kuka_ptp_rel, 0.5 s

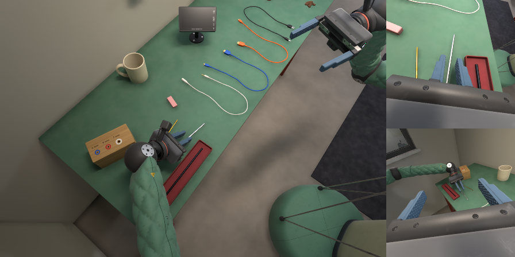R joints 37 32 -20 135 -111 62 5, 638 -53 326, 45 87 -19, 89 -46 -3, 110. L joints 72 53 -81 89 -51 65 -78, 818 232 32, -12 -77 -62, -99 15 0, 22. Torso joints 603. Camera 633 446 737, 24 -33 -91, -80 -60 1

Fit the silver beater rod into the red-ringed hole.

L: PTP_REL {A1 -0.86, A2 -0.18, A3 0.02, A4 -0.43, A5 -0.11, A6 -0.30, A7 -0.76}
L: GRIP(18.9)
